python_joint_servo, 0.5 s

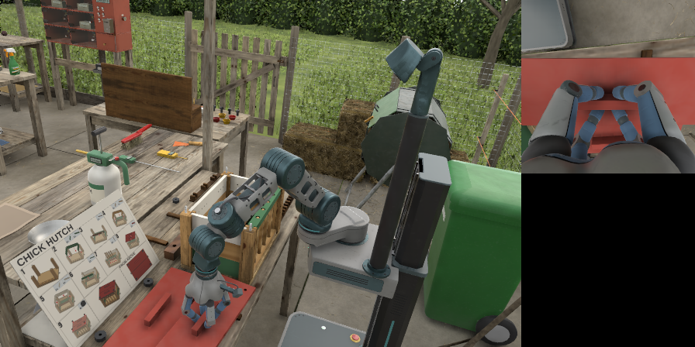R joints -50 -11 38 88 0 54 22, 378 515 74, 0 0 -100, 77 64 0, 26, tips 0 -23 156, 24 0 157, 0 22 157, -22 0 157. Torso joints 583. Base. Camera 25 1245 950, 26 -85 -45, -94 -33 8
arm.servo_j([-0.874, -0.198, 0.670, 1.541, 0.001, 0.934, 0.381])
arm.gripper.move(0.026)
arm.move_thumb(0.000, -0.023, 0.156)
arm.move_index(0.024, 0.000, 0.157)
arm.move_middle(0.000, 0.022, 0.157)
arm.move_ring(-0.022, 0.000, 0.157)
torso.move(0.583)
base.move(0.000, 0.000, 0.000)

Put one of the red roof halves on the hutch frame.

arm.servo_j([-0.958, -0.082, 0.462, 1.352, 0.000, 1.312, 0.984])
arm.gripper.move(0.012)
arm.move_thumb(0.000, 0.001, 0.142)
arm.move_index(-0.014, 0.000, 0.132)
arm.move_middle(0.000, -0.014, 0.133)
arm.move_ring(0.015, 0.000, 0.132)
